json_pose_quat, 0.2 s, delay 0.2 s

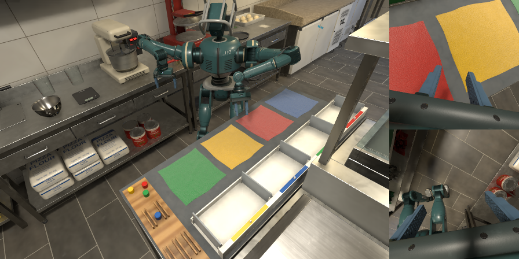R 312 -323 183, 0 0 -100, 0 -100 0, 110. L 470 165 99, 54 14 -83, 25 -97 0, 46. Base. Camera 1499 140 876, -73 -19 -65, -18 98 -9
{"right": {"position": [0.312, -0.323, 0.183], "rotation": [0.001, 1.000, 0.000, 0.000], "gripper": 0.110}, "left": {"position": [0.470, 0.165, 0.099], "rotation": [0.036, -0.949, -0.123, -0.289], "gripper": 0.046}, "base": [0.000, 0.000, 0.000]}

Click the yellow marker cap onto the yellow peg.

{"right": {"rotation": [0.000, 1.000, 0.000, 0.000]}, "left": {"position": [0.497, 0.090, 0.091], "rotation": [0.024, -0.950, -0.085, -0.298]}}
